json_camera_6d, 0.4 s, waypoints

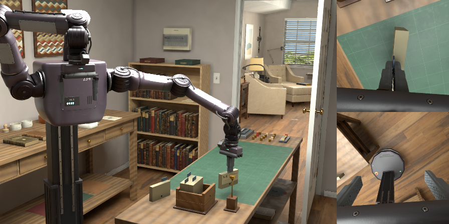R -315 -49 1459, -2 98 19, -84 9 -54, 110. L 307 285 2056, -1 98 18, -66 -15 74, 2. Base. Camera 1650, 1 -98 -19
{"right": {"position": [-0.315, -0.049, 1.459], "rotation": [0.548, 0.169, -0.819, -0.836, 0.092, -0.540], "gripper": 0.110}, "left": {"position": [0.307, 0.285, 2.056], "rotation": [-0.754, 0.111, -0.647, -0.657, -0.147, 0.740], "gripper": 0.002}, "base": [0.000, 0.000, 0.000]}

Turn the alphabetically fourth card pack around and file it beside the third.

{"right": {"position": [-0.316, -0.049, 1.459], "rotation": [0.548, 0.167, -0.820, -0.836, 0.094, -0.540], "gripper": 0.110}, "left": {"position": [0.266, 0.256, 2.015], "rotation": [-0.999, -0.032, 0.017, 0.022, -0.153, 0.988], "gripper": 0.000}, "base": [0.000, 0.000, 0.000]}
